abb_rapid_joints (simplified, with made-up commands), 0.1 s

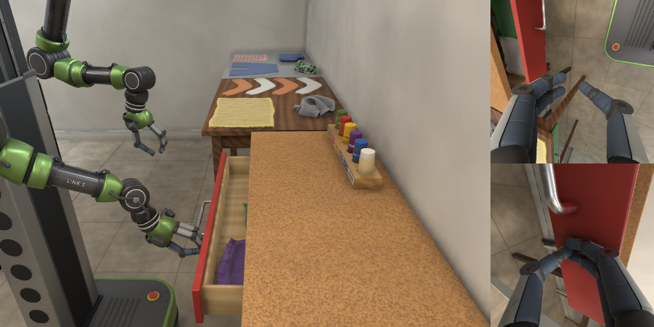R joints -25 -17 76 -13 -41 33, 424 -134 731, 88 1 -48, 48 0 88, 0, tips 0 -8 145, 12 0 144, -12 0 144. L joints -18 -37 127 6 -107 19, 237 176 883, 38 0 -93, -93 0 -38, 19, tips 0 19 145, 12 -17 146, -12 -17 146. Torso joints 735. Base. Camera 591 -892 1369, -5 89 -45, 100 4 -2
T_ROB_R: MoveAbsJ [-24.8,-16.8,76.0,-13.2,-40.6,33.1], v10, fine, tool0;
T_ROB_R: g_MoveTo 0.0;
T_ROB_R: Set_thumb [0.0,-7.6,144.6];
T_ROB_R: Set_index [11.5,0.1,144.0];
T_ROB_R: Set_middle [-11.5,-0.1,144.3];
T_ROB_L: MoveAbsJ [-17.9,-36.9,126.8,5.6,-106.9,18.6], v10, fine, tool0;
T_ROB_L: g_MoveTo 19.0;
T_ROB_L: Set_thumb [0.0,18.7,145.2];
T_ROB_L: Set_index [11.5,-17.4,146.3];
T_ROB_L: Set_middle [-11.5,-17.5,146.5];
Set_torso [734.9];
Set_base [0.0,0.0,0.0];

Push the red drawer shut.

T_ROB_R: MoveAbsJ [-22.2,-12.4,71.0,-14.2,-37.6,31.5], v200, fine, tool0;
T_ROB_R: Set_thumb [0.0,-5.8,144.0];
T_ROB_R: Set_index [11.5,3.5,145.9];
T_ROB_R: Set_middle [-11.5,2.8,145.9];
T_ROB_L: MoveAbsJ [-17.8,-36.8,126.8,5.6,-107.1,18.5], v10, fine, tool0;
T_ROB_L: Set_thumb [0.0,19.4,145.3];
T_ROB_L: Set_index [11.5,-17.7,146.4];
T_ROB_L: Set_middle [-11.5,-17.1,146.4];
Set_base [-0.1,0.1,0.0];
